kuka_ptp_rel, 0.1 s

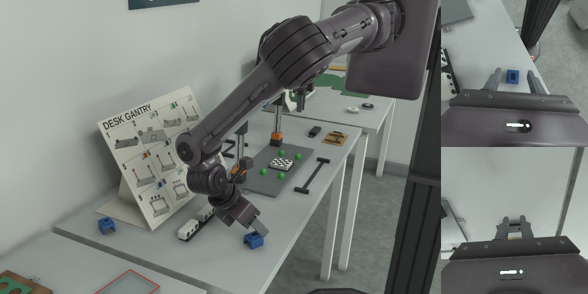R joints 93 78 -121 93 -62 -1 104, 399 -473 872, 0 0 -100, 0 -100 0, 24. L joints 83 82 -129 95 -57 34 -21, 242 365 839, -30 -57 -76, -88 48 -1, 56. Torso joints 796. Base. Camera -75 1174 1399, 42 -82 -39, -89 -46 2

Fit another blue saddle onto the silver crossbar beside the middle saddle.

L: PTP_REL {A1 -0.04, A2 0.01, A3 0.05, A4 0.18, A5 0.08, A6 -0.10, A7 0.17}
